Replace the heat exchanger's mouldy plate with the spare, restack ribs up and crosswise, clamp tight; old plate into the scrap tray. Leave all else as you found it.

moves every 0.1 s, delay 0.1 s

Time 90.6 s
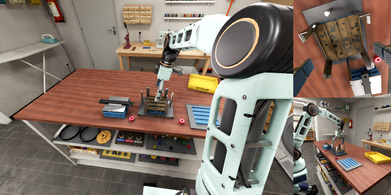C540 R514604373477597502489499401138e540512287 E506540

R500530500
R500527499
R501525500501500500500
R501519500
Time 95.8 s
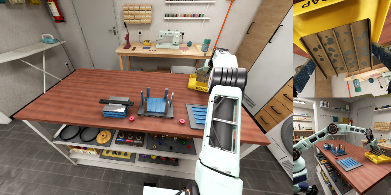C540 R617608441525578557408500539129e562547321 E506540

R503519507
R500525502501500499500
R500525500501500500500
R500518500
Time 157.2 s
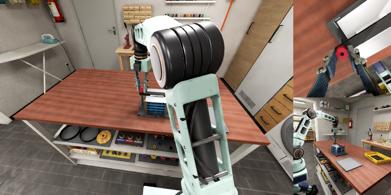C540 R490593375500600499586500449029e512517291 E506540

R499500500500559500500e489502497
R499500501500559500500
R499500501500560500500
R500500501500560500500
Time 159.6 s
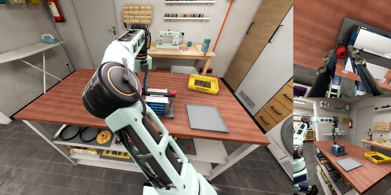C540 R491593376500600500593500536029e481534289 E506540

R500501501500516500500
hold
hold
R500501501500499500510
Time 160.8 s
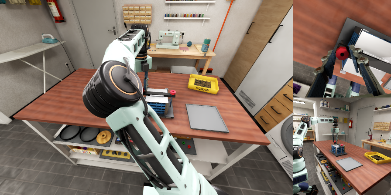C540 R490593376500600499571500570037e483532289 E506540

R500500500500441500500e512488498
R500500500500441500500
R500500500500441500500
R501499499500441500500e513490499
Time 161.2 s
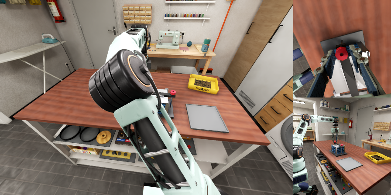C540 R490593376500600499500501600037e487528289 E506540

R500499500500441500500
R500500500500441500500
R500500500500441501500
R500500500500441501500e512494501
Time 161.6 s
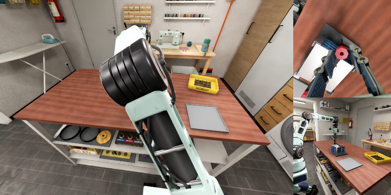C540 R491593376501600499422501563037e493524288 E506540

R500499501500440500500
R499500500500441500500
R500499500500441500500
R501500500500441500500
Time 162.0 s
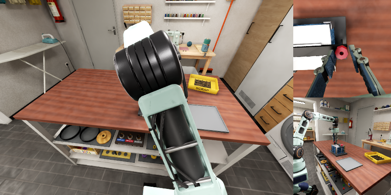C540 R490593376500600499405500468037e500521289 E506540

R500500500501440500500e510496500
R500500500500441500500
R500499499500441500500
R501500500500442500500
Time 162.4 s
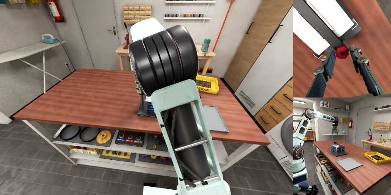C540 R490593376500600499456500410037e504519289 E506540

R500500500500441500500e508497501
R499500500500441500500
R500500500500441500500
R500500500500440501500
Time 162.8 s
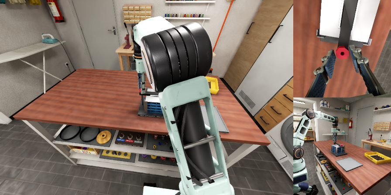C540 R490593376500600499553499415037e510518290 E506540

R500500500500441500500
R500500500501441500500e506499501
R500499500500441500500
R500499500500450500483
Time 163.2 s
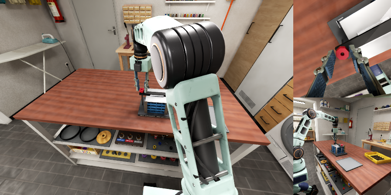C540 R490593376500600499599500488037e513517291 E506540

R500500500500473501500
R500500500500492500500
hold
hold
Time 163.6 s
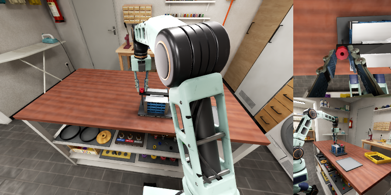C540 R490593376500600499599500513029e514517291 E506540

hold
R500500500500510500500
R500500500500532500500
R500500500500551500500
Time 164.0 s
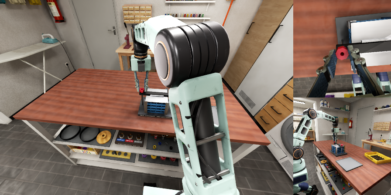C540 R490593376500600499600500500029e514517291 E506540

R500500500500558500500e490501497
R499501500500560500500
R499501500500559500500
R499501500500559500500
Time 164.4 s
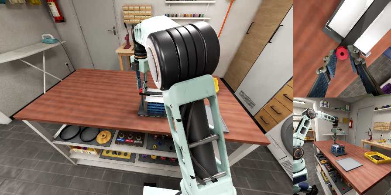C540 R491593376500600500556500417029e510517290 E506540

R499501501500559500500e488502498
R499501501500559500500
R499501501500560500500
R499501501500559500500
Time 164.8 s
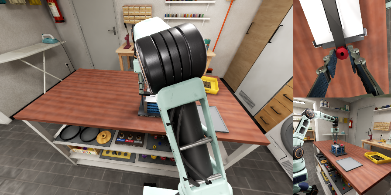C540 R491593376500600500480500402029e506518290 E506540

R499501501500559500500e487505499
R499501501500559500500
R499501502500559500500
R499501502500559500500
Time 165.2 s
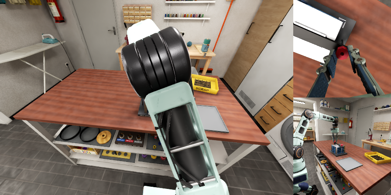C540 R491593375501600499411500454029e502520289 E506540

R500501502500560500500e486507500
R500501502500559500500
R500501501500560500500
R500501501500559500500e485509500
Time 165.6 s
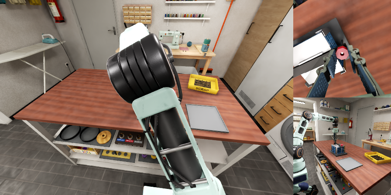C540 R490593375500600499409501541029e496522288 E506540

R500501501500559500500
R500501501500559500500
R500501501500559500500
R501501501500559500500e485511502
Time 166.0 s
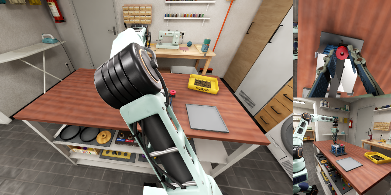C540 R490593376500600499486501599029e489526288 E506540

R501501501500559500500
R501501501500559500500
R500501501499559500500e486514503
R500501500499559500500
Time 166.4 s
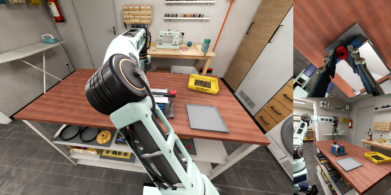C540 R490593376500600500560500580029e485530289 E506540

R500501500499559500500
R500501500500551500500
R500501500500527500500
Re496505502
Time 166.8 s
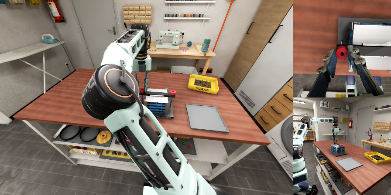C540 R490593376500600500599500515029e479535290 E506540

R500501500500501500500
hold
hold
R500501500500500500510
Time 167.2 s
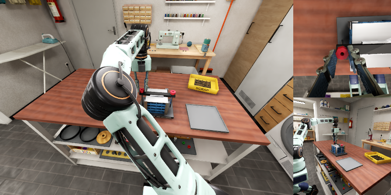C540 R491593376500600500599500512029e478537290 E506540

R500501500500500500508
hold
hold
R500500500500490500500
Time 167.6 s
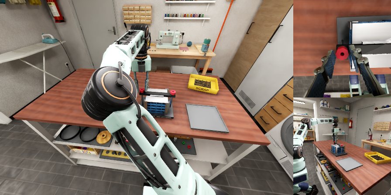C540 R490593376500600500599500512037e478537290 E506540

R500500500500467500500
R500500500500449500500
R500499500500443500500
R500499500500440500500e513488499
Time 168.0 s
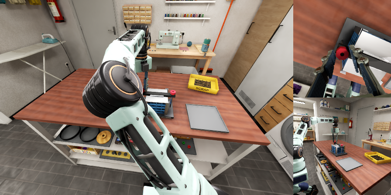C540 R490593376500600499571500570037e483532289 E506540

R501500500500440500500
R500500500500441500500
R500499500500441500500e513490499
R500500500500441500500
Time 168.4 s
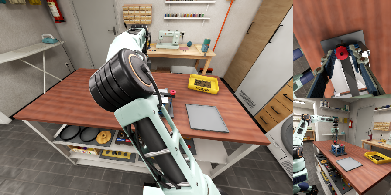C540 R490593376500600499489501599037e489527288 E506540

R500500500500441500500
R501499500500440501500e513491500
R500500500500441501500
R499501500500441500500
